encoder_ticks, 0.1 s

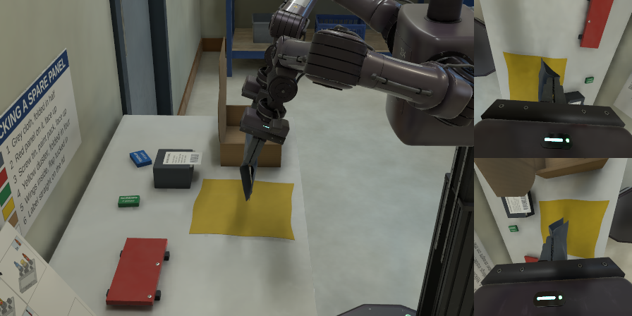R joints 116 41 -114 119 -70 -6 77, 484 -146 1037, 34 0 -94, -94 0 -34, 2. L joints 114 24 -112 113 -70 -4 88, 483 61 1037, 34 0 -94, 94 1 34, 2. Torso joints 781. Base. Camera 472 1245 1714, 3 -87 -50, -100 -4 0
3363,2509,747,3405,1254,1976,2920,2,3347,2316,779,3330,1249,2002,3050,2,781,0,0,2048

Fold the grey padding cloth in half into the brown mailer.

3363,2510,747,3405,1254,1976,2920,0,3347,2315,779,3330,1249,2002,3051,0,781,0,-55,2047
